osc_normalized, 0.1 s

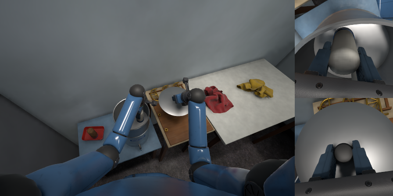R 569 -207 385, 55 15 -82, 27 -96 0, 33. L 510 26 314, 0 0 -100, -94 34 0, 46. Base. Camera 102 -4 1070, 57 -3 -82, -5 -100 0

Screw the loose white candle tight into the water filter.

[0.000, 0.000, 0.000, 0.000, 0.000, 0.000, 0.53, 0.001, 0.000, -0.002, 0.000, 0.000, -0.335, 0.20, 0.000, 0.000, 0.000]
